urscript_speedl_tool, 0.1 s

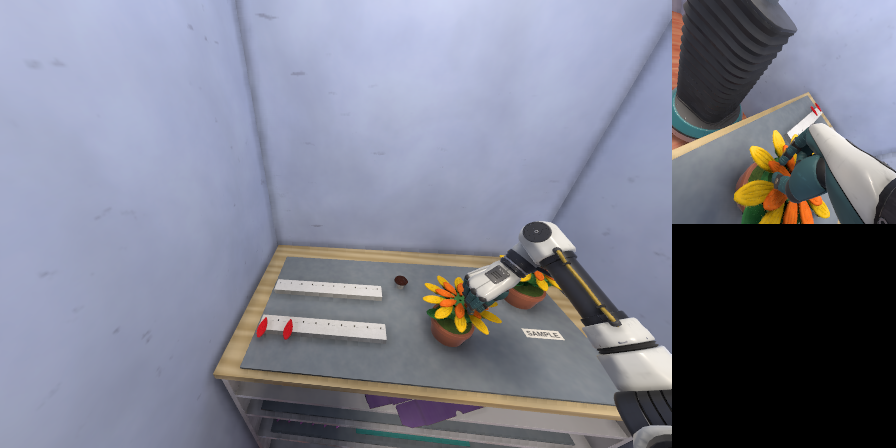R 365 500 381, -3 99 10, -96 0 -29, 4, tips 16 34 124, 16 61 125, 6 44 66, -10 41 59, -22 40 54. Base. Head -10 31. Camera 678, 0 53 85, 100 0 0

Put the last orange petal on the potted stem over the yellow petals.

speedl(in_tool([0.004, 0.000, 0.000, 0.00, 0.00, 0.00]), a=5)
rq_move(255)
set_thumb([-0.011, -0.001, 0.001])
set_index([0.000, 0.000, 0.000])
set_middle([0.000, 0.000, 0.000])
set_ring([0.000, 0.000, 0.000])
set_little([0.000, 0.000, 0.000])
set_base([0.000, 0.000, 0.00])
set_head([0.00, 0.00])
